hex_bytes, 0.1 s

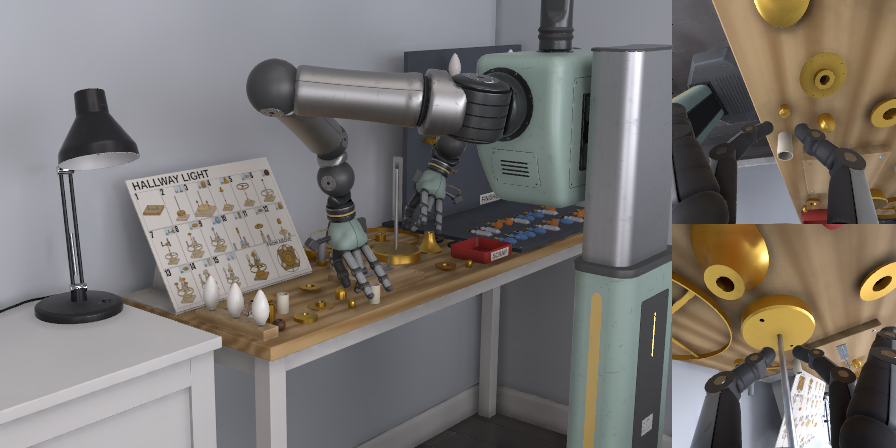R 188 548 2356, -45 86 -26, 37 -8 -92, 19, tips 0 -19 145, 23 101 131, 0 18 147, -23 101 131. L 31 576 1938, 14 98 10, -55 -1 84, 24, tips 0 22 145, 23 -103 129, 0 -20 147, -23 -103 129. Base. Camera 630, 0 23 97, 100 0 0

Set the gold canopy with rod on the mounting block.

800800800800800800D8C8008008008008008008008008008008008007FF7FA820800800800CDC800800800800800800800800800800800800800800800
